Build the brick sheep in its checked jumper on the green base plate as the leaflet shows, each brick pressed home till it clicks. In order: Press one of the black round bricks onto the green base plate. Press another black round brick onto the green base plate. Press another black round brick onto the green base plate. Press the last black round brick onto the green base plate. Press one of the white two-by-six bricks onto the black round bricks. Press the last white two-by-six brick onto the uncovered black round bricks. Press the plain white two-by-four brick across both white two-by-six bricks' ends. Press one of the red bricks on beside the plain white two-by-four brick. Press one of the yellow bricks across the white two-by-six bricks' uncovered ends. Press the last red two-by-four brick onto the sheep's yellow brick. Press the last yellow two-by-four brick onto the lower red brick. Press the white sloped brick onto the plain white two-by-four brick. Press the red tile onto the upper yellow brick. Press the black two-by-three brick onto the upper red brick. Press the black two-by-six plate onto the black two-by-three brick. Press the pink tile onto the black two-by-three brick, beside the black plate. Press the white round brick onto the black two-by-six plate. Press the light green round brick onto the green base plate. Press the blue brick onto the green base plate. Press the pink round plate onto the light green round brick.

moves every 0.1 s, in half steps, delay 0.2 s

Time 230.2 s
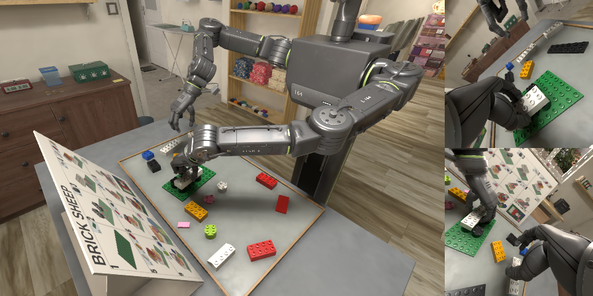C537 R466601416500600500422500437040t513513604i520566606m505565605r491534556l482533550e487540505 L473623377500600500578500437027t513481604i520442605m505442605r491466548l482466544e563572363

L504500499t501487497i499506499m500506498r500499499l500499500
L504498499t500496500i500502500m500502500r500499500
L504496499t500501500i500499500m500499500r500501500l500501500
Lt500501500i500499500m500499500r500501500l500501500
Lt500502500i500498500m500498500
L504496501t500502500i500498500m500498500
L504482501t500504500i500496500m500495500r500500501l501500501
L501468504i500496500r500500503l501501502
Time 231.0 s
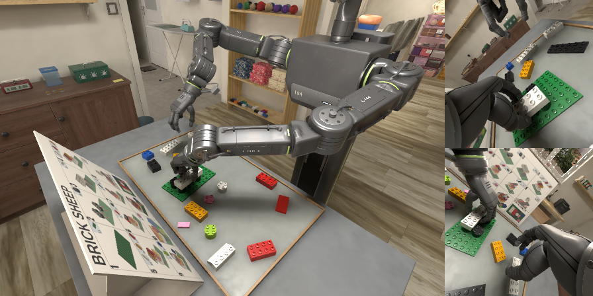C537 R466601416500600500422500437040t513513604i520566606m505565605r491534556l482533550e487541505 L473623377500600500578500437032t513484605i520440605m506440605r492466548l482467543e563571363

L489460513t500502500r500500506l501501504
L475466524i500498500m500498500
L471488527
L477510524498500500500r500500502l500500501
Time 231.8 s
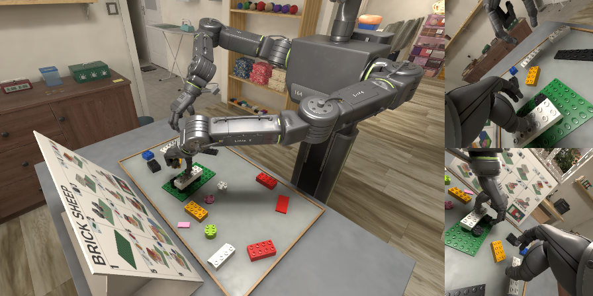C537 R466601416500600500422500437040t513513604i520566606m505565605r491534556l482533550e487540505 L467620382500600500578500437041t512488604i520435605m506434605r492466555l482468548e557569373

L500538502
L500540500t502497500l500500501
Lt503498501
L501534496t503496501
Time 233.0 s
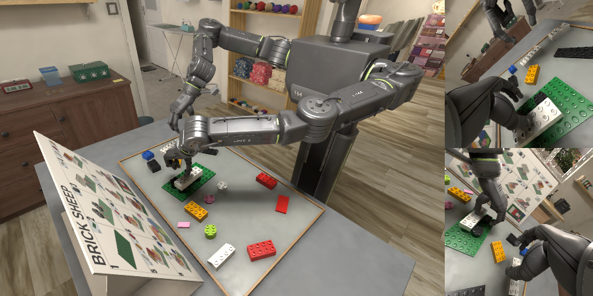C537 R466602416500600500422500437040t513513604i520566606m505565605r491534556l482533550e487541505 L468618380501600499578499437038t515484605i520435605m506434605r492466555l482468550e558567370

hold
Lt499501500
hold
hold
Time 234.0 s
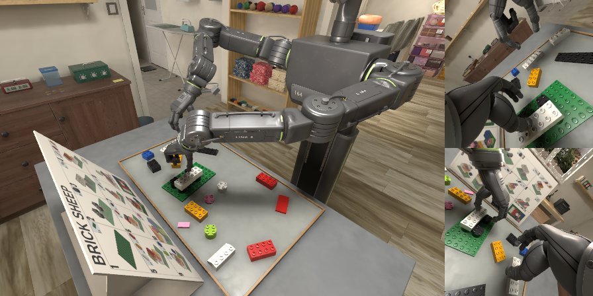C537 R466601416500600500422500437040t513513604i520566606m505565605r491534556l482533550e487541505 L468615381500600500578500437040t513487604i520435605m506434605r492466555l482468550e559566368

hold
hold
Rt500499501i500503500m500501501
Rt499489501i500514498m500508500r500500503l500499501
Rt499473497i499526495m499520498r499508524l500500514
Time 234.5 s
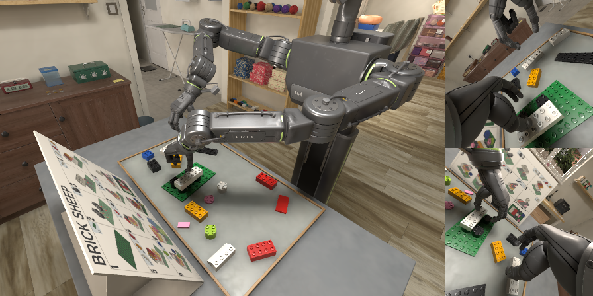C537 R466601416500600500422500437041t513513604i520566606m505565605r491534556l482533550e487541505 L468615381500600500578500437040t513487604i520435605m506434605r492466555l482468550e559566368

Rt498464490i498533489m499535491r497538541l497516534
Rt500468485i498529487m498533489r498570529l493552532
Rt499481488i498519489r499565509l490570507
Rt501492492m499513492r501536494l495553489
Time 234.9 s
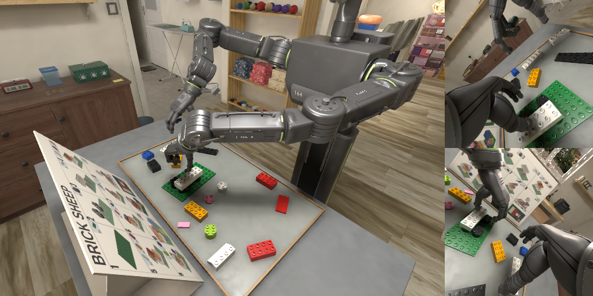C537 R466601416500600500422500437081t511477597i519601596m504598599r489568598l479549585e487541505 L468615381500600500578500437040t513487604i520435605m506434605r492466555l482468550e559566368

Rt501497496r500517492l499524485
Rr500508495l501508492
R497506505500498500500t500505504i500495504m500495504r500498503l502497503 L509490496
R485518514500490500500t500510509i500492507m500489509r500495504l502496504 L514476491
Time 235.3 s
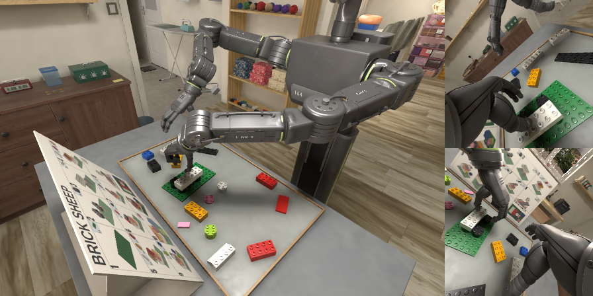C537 R466601416500600500422500437081t513469589i517610590m503611591r489609589l474603573e487541505 L468615381500600500578500437040t513487604i520435605m506434605r492466555l482468550e559566368

R467538526500482500500t500507507i500499501m500499500r500495504l501497503 L529464473500494500500t500506500i500494500m500495500
R449560536500472500500t500505503i500496502m500499500r500495503l501499501 L549462452500482500500t500511500i500489500m500489500
R438576545500464500500t500498498i500495503m500496502r500495503l500499501 L570470427500468500500t500516500i500484500m500484500
R433586548500460500500t500500499m500496504 L586482409500458500500t500513500i500488500m500487500e599484386
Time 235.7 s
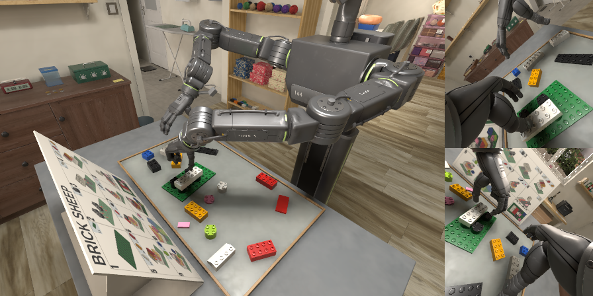C537 R460608420501600500429500429081t513477597i517604595m503606595r490603594l477598578e487544509 L472611376500600499581499441055t513494605i520427605m506427605r492466555l482468550e563565362

R440582542500464502500t500501501m500496504e500542520 L596490399502452500500i500493500e608478390
R454570533498472502500t500503502i501500500m500500501 L601496393502450500500
R470552523t500506503i500496502m500497501 L603500393502450500500i500499500
R486530511t501500500i500499500m500499500 L603500391502450500500
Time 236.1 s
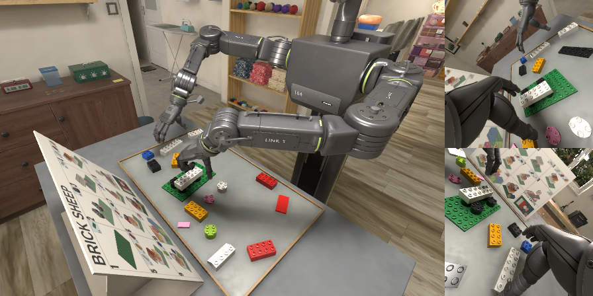C537 R452619425501600500442501418081t513478597i517600598m503601599r490600596l476597579e487550512 L485609363500600499592500460076t513505605i520417605m506417605r492466555l482468550e579561344

R497512505500496502500t500502501i500498501m500498501 L603500391502450500500
Rt500499499i500502499m500500501 L603500391500450500500e608484451
Rt500499500m499500500 L601500391500448500500e606484460
Ri500501500m500500499 L599500392500448500500e597484468
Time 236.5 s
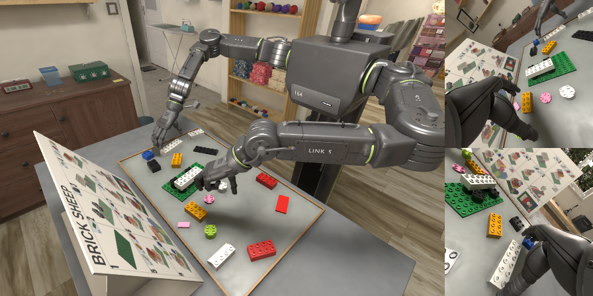C537 R450623427500600500446500416081t513481598i518598598m503599600r490600596l476597579e487552513 L500609346500600500599500486076t513505605i520416605m506416605r492466555l482468550e597559334

Rt500499500 L598502396502450500500
L591500402500454500500
L580500417500462498500
L563500433500472498500
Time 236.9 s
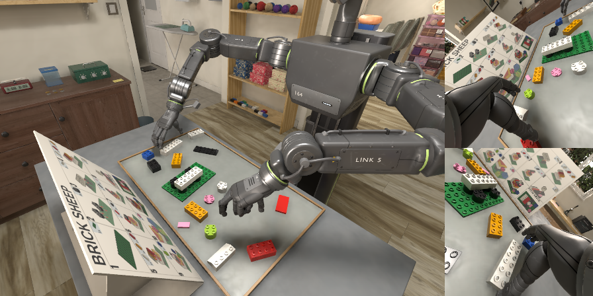C537 R450623427500600500446500416081t513479598i518599598m503599599r490600596l476597579e487552512 L515609330499600500599501513076t513505605i520416605m506416605r492466555l482468550e613557329

L545500453500482498500
hold
L512500489500496500500
hold
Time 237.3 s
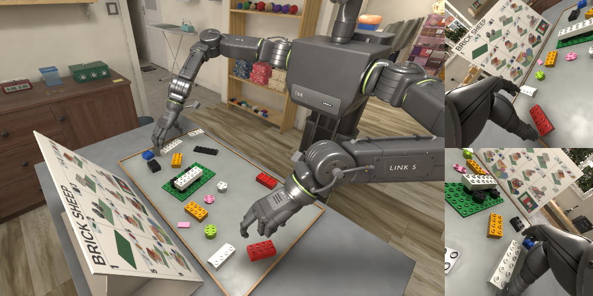C537 R450623427500600500446500416081t513479598i518599598m503599599r490600596l476597579e487552512 L524610320500600500597500526076t513505605i520416605m506416605r492466555l482468550e621558328

hold
L502498502
hold
L500498502
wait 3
R502506502
R502514500
R502524500
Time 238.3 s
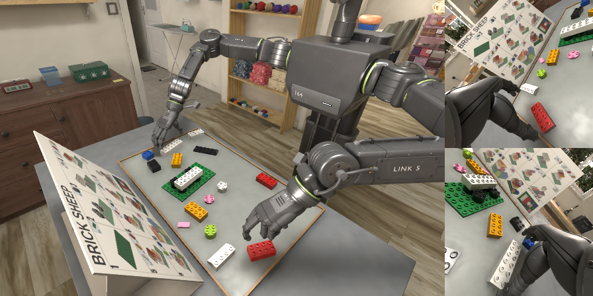C537 R450623427500600500446500416081t513479598i518599598m503599599r490600596l476597579e487552512 L523610320500600500596500526076t513505605i520416605m506416605r492466555l482468550e621558328

R502530500
R502530500500502500500
R502530502t500503501i500496502m500499501r500499501l500497502
R500524502t500505503i500494504m500496503r500496503l500495504
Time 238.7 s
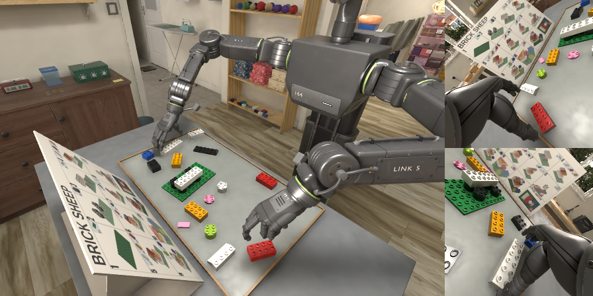C537 R450627427500600500446500416081t513479598i518599598m503599599r490600596l476597579e487554511 L523610320500600500596500526076t513505605i520416605m506416605r492466555l482468550e621558328

R500518502
Ri500494503m500496503r500495503l500495504
R502504500i500493503m500496503r500495503l500496503
Rt500499499i500498501m500495503r500495503l500494504
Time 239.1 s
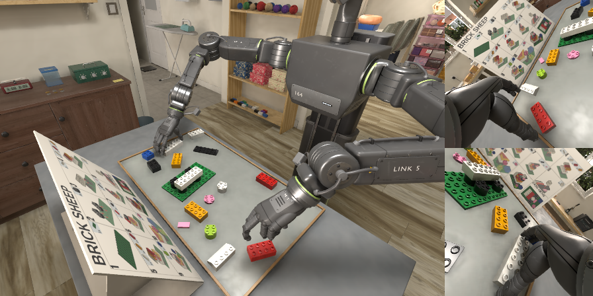C537 R450631427500600500445500417081t513484600i518594602m503596602r490596599l476592583e486555510 L523610320500600500596500526076t513505605i520416605m506416605r492466555l482468550e621558328

Rt500497497m500495502r500495502
Rt500497498m500494501r500495501l500496502
R502496502m500495501r500495501l500496502
R504482499m500496500r500494500
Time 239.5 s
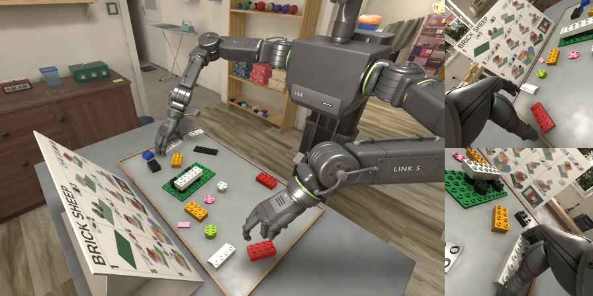C537 R450631427500600500445500417081t513481599i518592603m503590605r490590602l476586587e486555510 L523610320500600500596500526076t513505605i520416605m506416605r492466555l482468550e621558328

R505466493t500501501i500498501m500499501r500496500l501500500
R511446477t500507503i500495502m500498501l500501500
R519436455500504500500t500512505i500492503m500497501e494470475
R529442426500506500500t500513504i500492502m500495500
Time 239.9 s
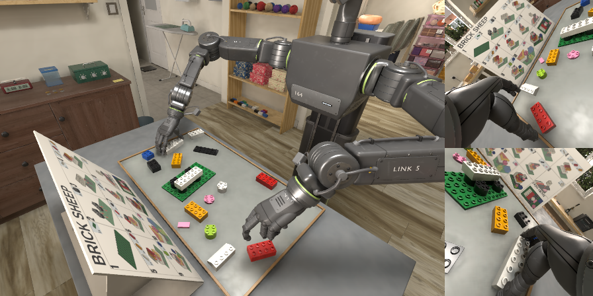C537 R450628426500600500445500416081t513480598i517591604m503588605r490584602l477583588e486554511 L523610320500600500596500526076t513505605i520416605m506416605r492466555l482468550e621558328

R537456401500506500500t500512504
R544472384500508500500m500495500
R546484377m500493501
R548492375498508500500e488496384
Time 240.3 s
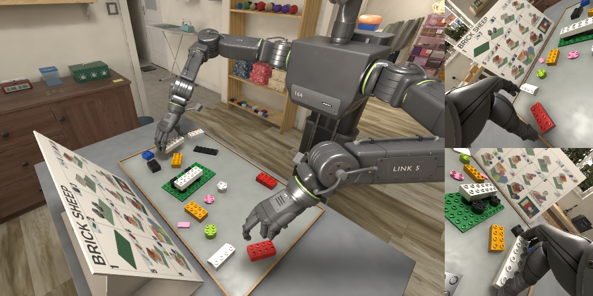C537 R454620415500600500443500418081t513483599i518589604m504588605r490584602l476584588e484550501 L523610320500600500596500526076t513505605i520416605m506416605r492466555l482468550e621558328

R548496376498508500500e495498376
R546500385
R541506399
R530514422498504502500
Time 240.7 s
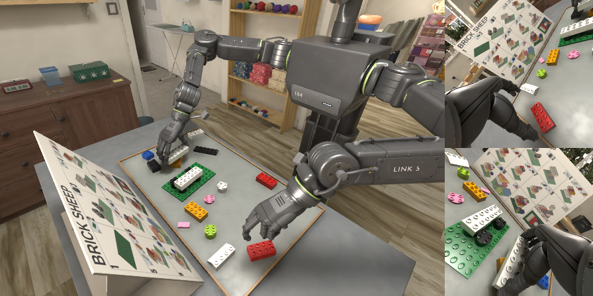C537 R461619395501600500439501420081t513482599i518588604m504587605r490584602l476584588e483550483 L523610320500600500596500526076t513505605i520416605m506416605r492466555l482468550e621558328

R521520448
R512518473
R506510488500500500500
L501498504
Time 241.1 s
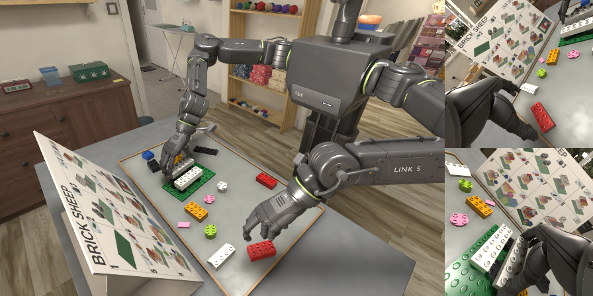C537 R466621383500600500438500422081t513482599i518588604m504587605r490584602l476584588e484552473 L523610320500600500596500526076t513505605i520416605m506416605r492466555l482468550e621558328

hold
hold
hold
R503498497497502497500
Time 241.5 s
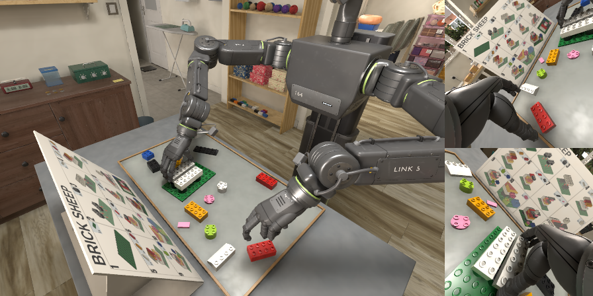C537 R466622382500600500438500421081t513482599i518588604m504587605r490584602l476584588e484552472 L523610320500600500596500526076t513505605i520416605m506416605r492466555l482468550e621558328

R505498493494504491500
R506500492
hold
R504502499
R502504502
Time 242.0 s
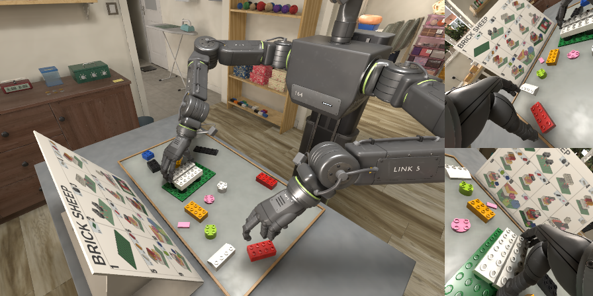C537 R467622381504600498437501422081t513482599i518588604m504587605r490584602l476584588e484553472 L523610320500600500596500526076t513505605i520416605m506416605r492466555l482468550e621558328

R500506502t501510504
R500508502
hold
hold
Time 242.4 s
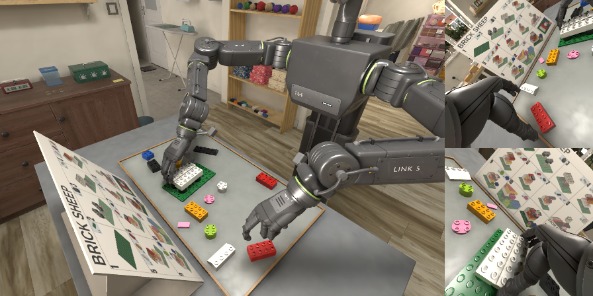C537 R467623381504600498437501423081t513482599i518588604m504587605r490584602l476584588e484554471 L523610320500600500596500526076t513505605i520416605m506416605r492466555l482468550e621558328

hold
R503500503t501505502i500497501m500497500
R503498503t501500500i500499500m500499500
Rt500499499i500501500m500501500r500501500
Rt500499499i500502500m500502500r500502500l500502499
R500496502
hold
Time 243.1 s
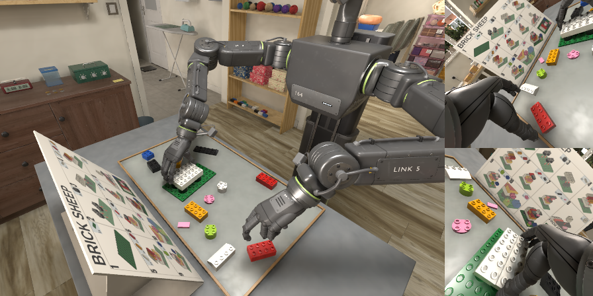C537 R467624381504600498437501423081t513480598i518589604m504588605r490584602l476584588e484554472 L523610320500600500596500526076t513505605i520416605m506416605r492466555l482468550e621558328

R500494502
R502492502
R502488502
R502486502t500501501
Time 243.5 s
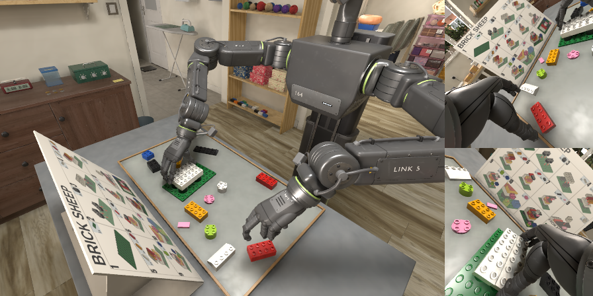C537 R467623381504600498437501423081t513480597i518590604m504589605r490586602l476585587e484553472 L523610320500600500596500526076t513505605i520416605m506416605r492466555l482468550e621558328

R500484502i500502499m500502499r500503500l500501499
R500482502t500499500i500506497m500508496r500508498l501504498
R500480502i500510494r500512495l501508495
R500478502t500497498i500501500m500496501r500496500l500501499e502486498
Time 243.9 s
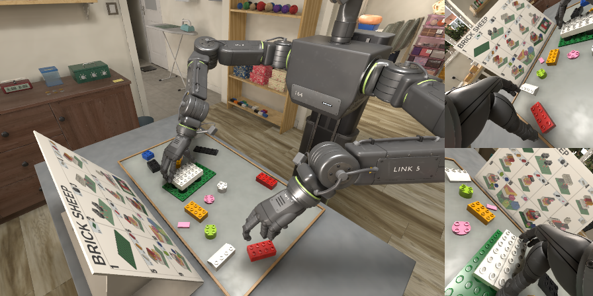C537 R467621380504600498437501423081t513481598i518589604m504590605r490588602l476585587e484552472 L523610320500600500596500526076t513505605i520416605m506416605r492466555l482468550e621558328

R498478500500500502500t500502501i500489502m500488503r500489502l500491505e503482493
R495478497t500508505i500484503m500488503r500491503e503486493
R492482492t500509505i500489501m500490501r500493501l500490504
R489486486500500502500t500508504i500492500m500489500r500490500l500495502
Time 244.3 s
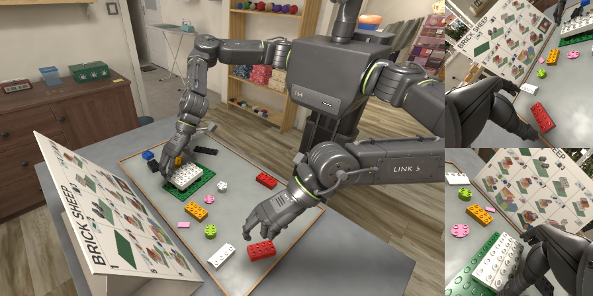C537 R467618380504600498437501423081t513480598i517585605m504587605r490585602l477582589e484550472 L523610320500600500596500526076t513505605i520416605m506416605r492466555l482468550e621557328

R486492485t500508503m500488500r500488500l500497501
R486496485500500502500t500512502i500495500m500495500r500495500l500497501
R487500487500500502500i500496500m500496500r500496500
R487502487t500509500l500498500
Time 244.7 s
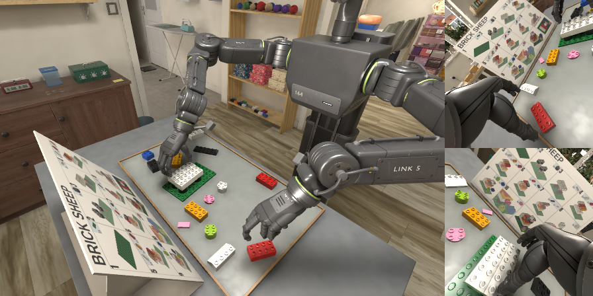C537 R465616378503600498437500423071t513491604i517574605m504573605r490574602l477575591e485550469 L523610320500600500596500526076t513505605i520416605m506416605r492466555l482468550e621557328

R490506490500500502500t500510500
R492508492t500504501i500497500m500498500
R495512497t500502500i500499500m500499500
R498512498t500501500
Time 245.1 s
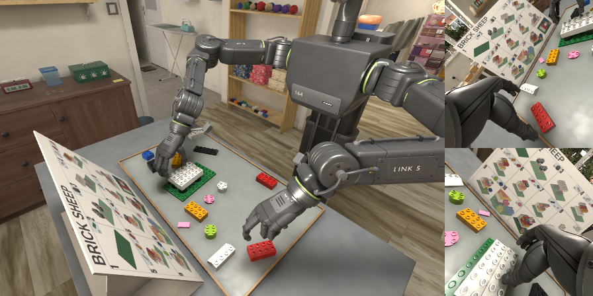C537 R462617376502600499437500422054t513505605i517571605m504571605r490572602l477573592e485551467 L523610320500600500596500526076t513505605i520416605m506416605r492466555l482468550e621557328

R500510500t500507500i500498500m500499500
R500510500t500501500i500501500m499500500
R500514502t500502500i500499500
R500522502i500502500
